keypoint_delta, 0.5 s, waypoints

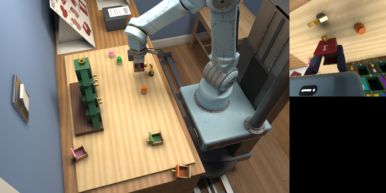R -23 782 752, 1 100 -1, 13 -1 -99, 39. Camera 1678, 0 79 61, 100 0 0

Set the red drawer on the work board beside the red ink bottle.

R501509629494500498504501509
